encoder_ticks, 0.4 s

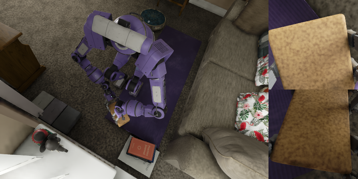R joints 49 45 -74 96 -33 -23 -120, 351 24 103, 33 61 -72, 88 -48 0, 119. L joints 66 48 -76 102 23 -74 -35, 411 136 106, 8 16 -98, 88 -48 -1, 119. Torso joints 9. Camera 764 274 1446, -45 -12 -88, -47 87 13
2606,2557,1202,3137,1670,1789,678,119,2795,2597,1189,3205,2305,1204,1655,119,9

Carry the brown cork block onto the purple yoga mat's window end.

2787,2480,1042,3080,1799,1807,611,106,2708,2721,1232,3251,2309,1276,1761,106,9
